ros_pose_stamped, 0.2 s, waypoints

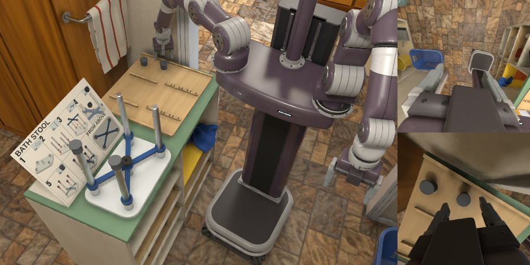R -167 -664 890, -15 -17 -98, -72 69 -1, 72. L 341 324 1223, 4 5 -100, 1 -100 -5, 94. Base. Camera 961 235 2051, -54 -33 -78, -53 85 1
right_pose: {position: {x: -0.1670, y: -0.6636, z: 0.8896}, orientation: {x: 0.390, y: -0.914, z: 0.047, w: 0.101}}
right_gripper: {position: 0.0723}
left_pose: {position: {x: 0.3412, y: 0.3243, z: 1.2227}, orientation: {x: -0.999, y: -0.006, z: -0.021, w: 0.027}}
left_gripper: {position: 0.0940}
base: {forward: 0.0000, left: 0.0000, turn_left: 0.000}

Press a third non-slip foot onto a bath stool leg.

right_pose: {position: {x: -0.1658, y: -0.6631, z: 0.8895}, orientation: {x: 0.390, y: -0.914, z: 0.047, w: 0.101}}
left_pose: {position: {x: 0.3414, y: 0.3244, z: 1.2226}, orientation: {x: -0.999, y: -0.006, z: -0.021, w: 0.027}}
